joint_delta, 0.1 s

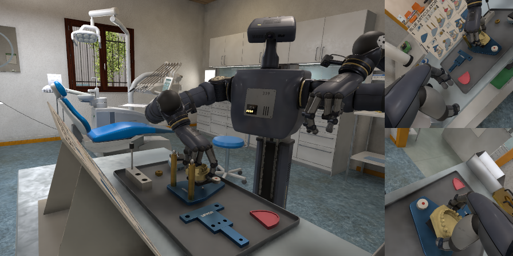R joints 68 26 -64 92 91 -75 -36, 507 -4 69, 0 0 -100, -7 100 0, 62, tips 15 8 124, 23 85 125, 6 85 125, -10 43 56, -22 42 51. L joints 95 86 -66 133 98 -76 19, 391 280 227, 0 0 -100, -86 50 0, 40, tips 15 -19 125, 24 -74 125, 6 -75 125, -9 -40 66, -22 -39 59. Torso joints 654. Camera 1031 389 330, -76 -61 -20, -63 77 3

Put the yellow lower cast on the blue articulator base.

R492499497496496504490485t501522497i499489499m501488498r500500500l500500500 L500500500500500500500499t500500500i500500500m500500501r500500500l500500500
